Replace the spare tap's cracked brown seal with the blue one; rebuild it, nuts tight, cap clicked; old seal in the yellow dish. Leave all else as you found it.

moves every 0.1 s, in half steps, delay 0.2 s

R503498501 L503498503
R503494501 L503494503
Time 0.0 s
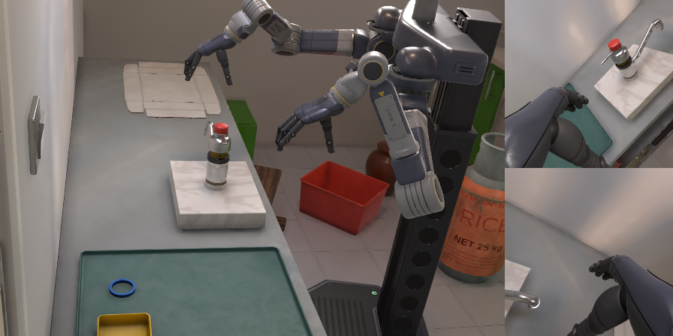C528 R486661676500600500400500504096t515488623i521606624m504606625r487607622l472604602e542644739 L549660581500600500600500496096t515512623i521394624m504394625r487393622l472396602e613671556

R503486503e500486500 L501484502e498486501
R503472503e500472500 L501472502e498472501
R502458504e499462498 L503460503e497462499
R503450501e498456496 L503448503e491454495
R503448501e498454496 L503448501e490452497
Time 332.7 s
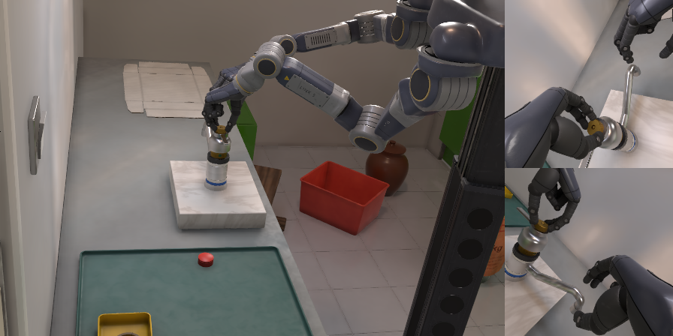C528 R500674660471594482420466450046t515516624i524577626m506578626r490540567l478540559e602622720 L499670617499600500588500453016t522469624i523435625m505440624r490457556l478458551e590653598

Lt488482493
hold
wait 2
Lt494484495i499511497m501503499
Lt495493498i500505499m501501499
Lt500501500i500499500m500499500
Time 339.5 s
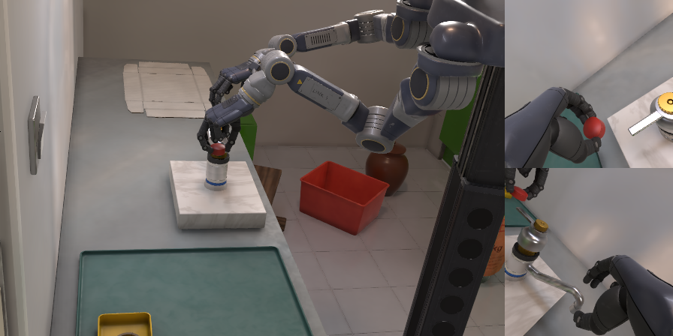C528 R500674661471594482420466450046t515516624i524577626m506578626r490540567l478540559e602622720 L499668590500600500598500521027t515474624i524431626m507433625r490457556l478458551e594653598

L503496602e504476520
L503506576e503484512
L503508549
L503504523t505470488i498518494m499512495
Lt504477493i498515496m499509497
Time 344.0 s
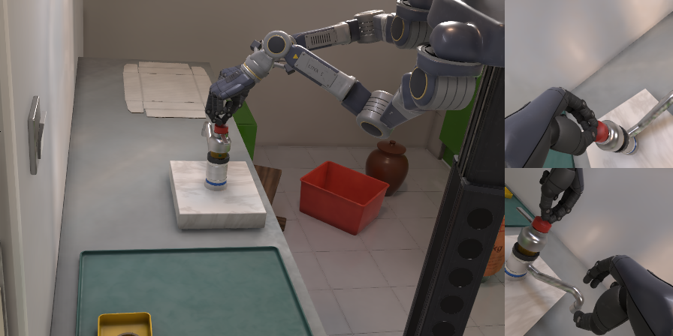C528 R500674661471594482420466450046t515516624i524577626m506578626r490540567l478540559e602622720 L499666618499600500598501521000t516458622i523447623m506445623r490460565l478461559e594646605

L503534497t499510504i501492503
L501536497t499512504i501492503
Lt499514504i502491503m500496502
Lt499516504i502490503
Lt499517505i502489504m501495503
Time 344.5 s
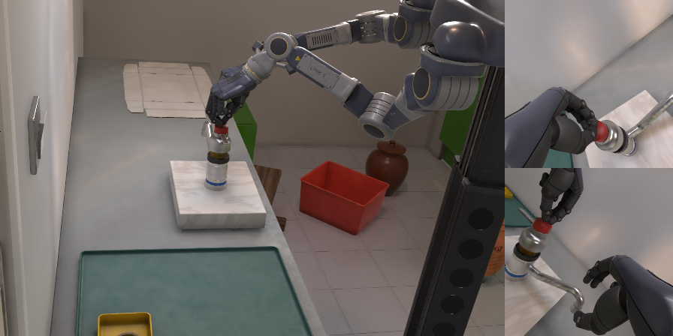C528 R501674660471594482420466450046t515516624i524577626m506578626r490540567l478540559e602622720 L499666618497600501598502521000t515457622i523446624m506444624r490460566l478461559e595647604

R500498500t500496500i500504500m500504500 L501534497t499524504i502483503m501490503
R511488511t500493500i500507500m500507500 L501520497t499535503i502472503m501479503
R527476524 L502500495t500548500i503463500m500469501e501490508
R546462539 L513474488t500554497i500477498m500473499
R559452545 L521444476t500518498i499495499m500490499
R556456537 L537448454t502492500i499504500m500501499
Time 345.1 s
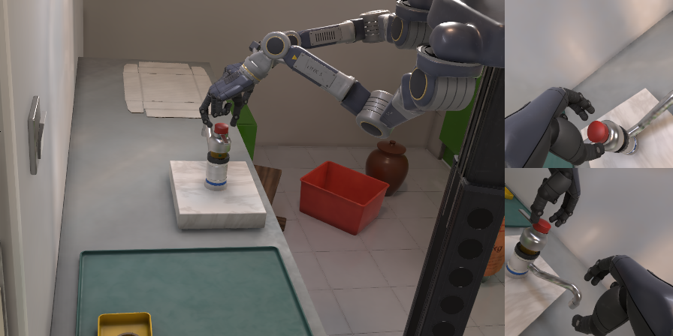C528 R504671664471594482420466450059t515510624i524583626m506584625r490540567l478540559e606621721 L498666617500600500598500520062t515494625i525414626m507418626r490460566l478461559e594646605

R540468525 L550466432t502484502m500504500
R520484511 L557482412t501489501
L559490402t498495500e530526483
Re498494501 L559494407e528522484
L555494419
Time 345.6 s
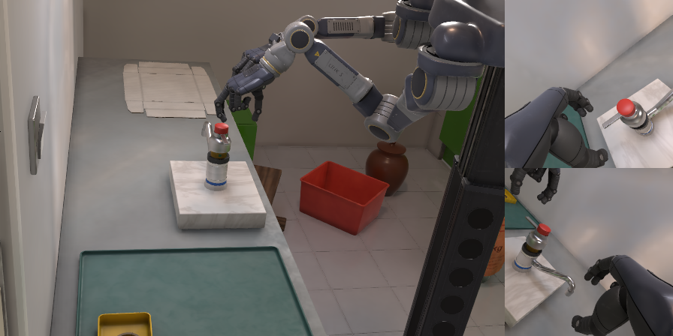C528 R514662672471594482421465450059t515510624i524584626m506584625r490540567l478540559e622620722 L510656601499600500598501521062t517492624i524415625m507415625r490460566l478461559e599648604

L544494439
L529496460
L515498479
hold
hold
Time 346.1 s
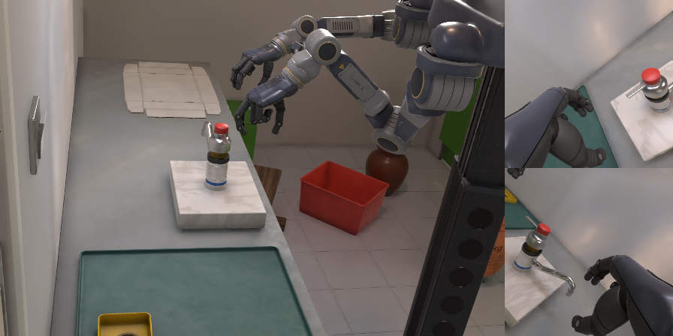C528 R514663672471594482420466450059t515510624i524584626m506584625r490540567l478540559e621619722 L522654584499600500598501520060t515491624i524415625m507415625r490460566l478461559e605653600

hold
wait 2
R503498497
R502498495 L501500497
hold
hold
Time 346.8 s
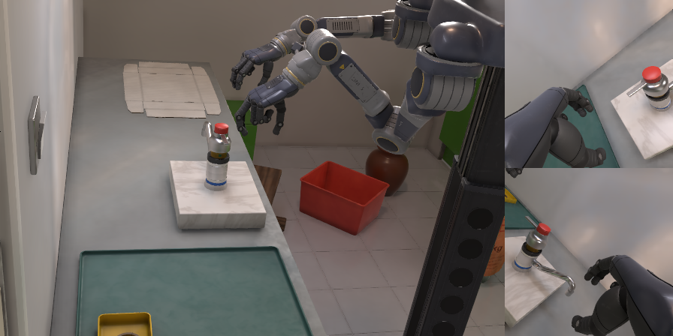C528 R514663672471594482420466450059t515510624i524584626m506584625r490540567l478540559e621619722 L521654584500600500598500521060t515491624i524415625m507415625r490460566l478461559e605653600

hold
hold
hold
hold
hold
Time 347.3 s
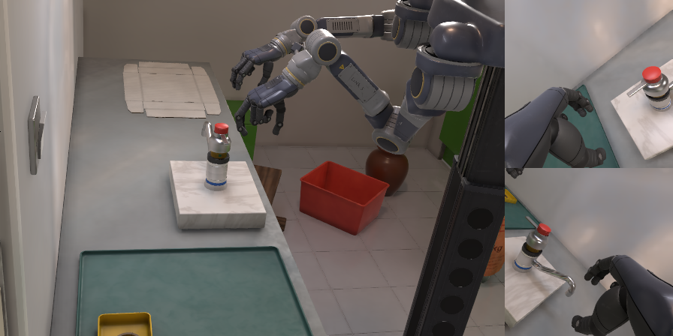C528 R514663672471594482420466450059t515510624i524584626m506584625r490540567l478540559e621619722 L521654584500600500598500521060t515491624i524415625m507415625r490460566l478461559e605653600

hold
hold
hold
hold
hold
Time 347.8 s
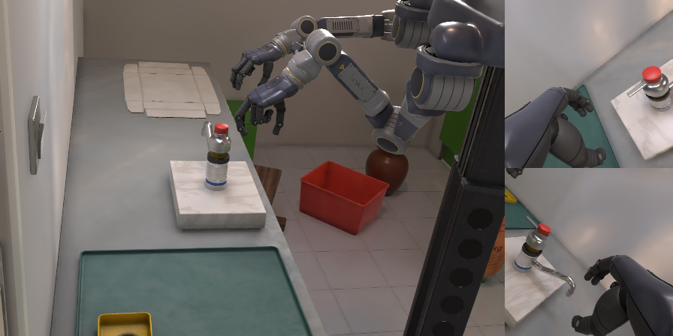C528 R514663672471594482420466450059t515510624i524584626m506584625r490540567l478540559e621619722 L521654584500600500598500521060t515491624i524415625m507415625r490460566l478461559e605653600

done
